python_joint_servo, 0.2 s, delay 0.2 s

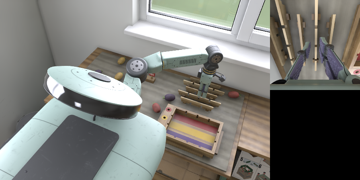R joints -20 110 91 77 70 94 33, 778 -198 76, 0 0 -100, -100 -1 0, 24. Torso joints 562. Base. Camera -219 -288 1014, 64 31 -70, 44 -90 0
arm.servo_j([-0.353, 1.925, 1.583, 1.337, 1.223, 1.644, 0.571])
arm.gripper.move(0.024)
torso.move(0.562)
base.move(0.000, 0.000, 0.000)

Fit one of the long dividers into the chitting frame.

arm.servo_j([-0.391, 1.907, 1.590, 1.391, 1.239, 1.614, 0.563])
